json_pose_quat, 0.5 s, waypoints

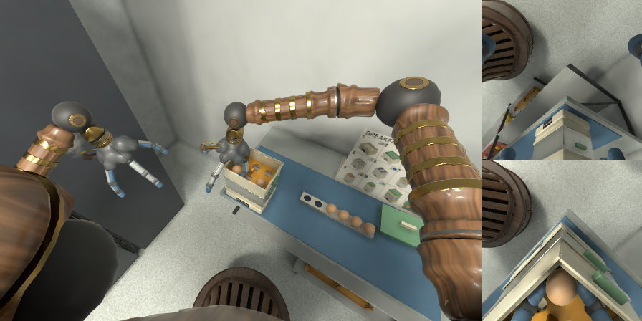R 540 162 1039, -6 10 -99, 92 -38 -9, 162, tips 0 -142 158, 140 0 160, 1 40 179, -39 -2 179. L 419 478 1095, 9 -26 -96, 44 88 -20, 195, tips 0 110 179, 110 0 179, 0 -110 179, -110 0 179. Base. Camera 108 21 1691, 59 13 -79, 22 -98 0
{"right": {"position": [0.540, 0.162, 1.039], "rotation": [0.057, -0.829, -0.556, -0.002], "gripper": 0.162, "thumb": [0.000, -0.142, 0.158], "index": [0.140, 0.000, 0.160], "middle": [0.001, 0.040, 0.179], "ring": [-0.039, -0.002, 0.179]}, "left": {"position": [0.419, 0.478, 1.095], "rotation": [0.072, 0.219, 0.966, -0.118], "gripper": 0.195, "thumb": [0.000, 0.110, 0.179], "index": [0.110, 0.000, 0.179], "middle": [0.000, -0.110, 0.179], "ring": [-0.110, 0.000, 0.179]}, "base": [0.000, 0.000, 0.000]}

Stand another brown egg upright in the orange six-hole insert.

{"right": {"position": [0.540, 0.162, 1.038], "rotation": [0.060, -0.829, -0.556, -0.003], "gripper": 0.169, "index": [0.140, 0.000, 0.161], "middle": [0.001, 0.048, 0.179], "ring": [-0.047, -0.001, 0.179]}, "base": [0.000, 0.000, 0.001]}
